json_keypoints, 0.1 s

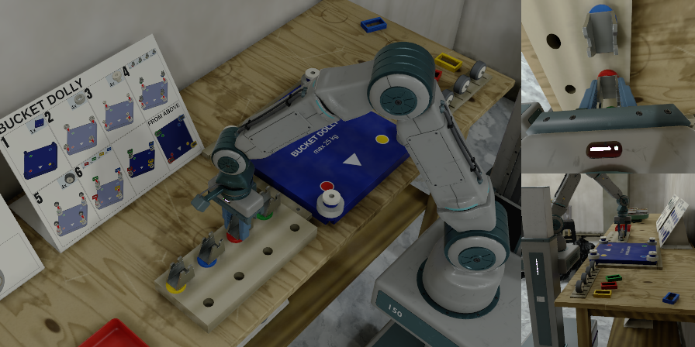R 295 -396 52, -1 1 -100, 2 -100 -1, 33. Base. Camera 955 283 1200, -51 -47 -72, -69 73 1
{"arm": {"points": [296.1, -396.3, 172.3, 294.9, -369.3, 52.4, 295.7, -421.8, 52.1]}, "base": [0.0, 0.0, 0.000]}

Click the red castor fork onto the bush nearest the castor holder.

{"arm": {"points": [296.0, -396.1, 180.3, 295.0, -376.7, 60.4, 295.5, -414.4, 60.2]}, "base": [-0.1, 0.0, 0.000]}
